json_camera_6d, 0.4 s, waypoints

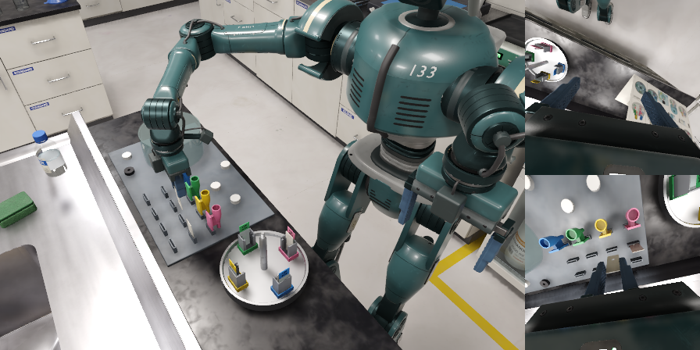R -198 30 958, 3 73 68, 48 59 -65, 25. L 261 91 590, 3 74 67, 68 48 -55, 110. Base. Camera 797, -3 -74 -67
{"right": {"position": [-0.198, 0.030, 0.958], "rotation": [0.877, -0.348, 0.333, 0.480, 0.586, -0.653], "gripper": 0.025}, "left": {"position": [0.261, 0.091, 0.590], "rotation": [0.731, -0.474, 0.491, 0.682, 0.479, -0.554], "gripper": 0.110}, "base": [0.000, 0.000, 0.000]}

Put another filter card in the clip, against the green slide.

{"right": {"position": [-0.134, 0.022, 0.893], "rotation": [0.997, 0.025, -0.075, -0.072, 0.677, -0.732], "gripper": 0.000}, "left": {"position": [0.261, 0.091, 0.590], "rotation": [0.731, -0.474, 0.491, 0.681, 0.479, -0.553], "gripper": 0.110}, "base": [0.000, 0.000, 0.000]}
